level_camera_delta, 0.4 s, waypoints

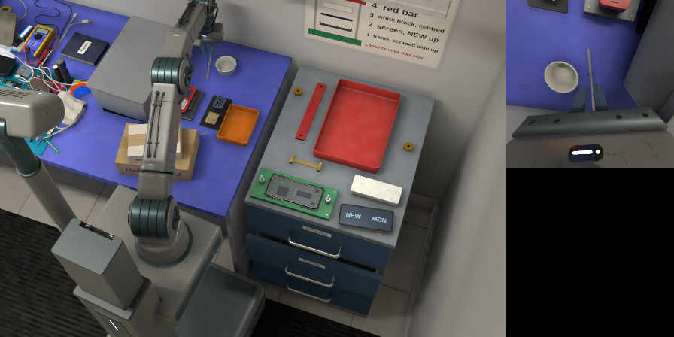R -215 1625 1423, 0 100 1, -99 0 10, 14. Base. Camera 1689, -3 86 51, 100 4 0

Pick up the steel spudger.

R497555500500500500500 B500500500
